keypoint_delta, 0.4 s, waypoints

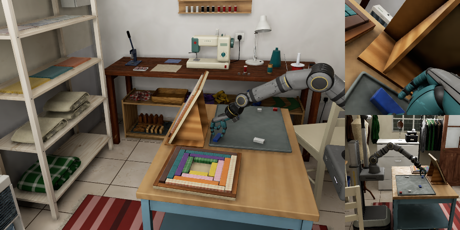R 195 670 1289, -3 100 1, -88 -3 47, 17, tips 13 19 105, 13 60 106, 5 36 62. Base. Camera 702, -1 40 92, 100 3 0

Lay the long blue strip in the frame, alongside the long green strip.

R500511500504501497497501502t500501500i501500500m500500500 B500501500
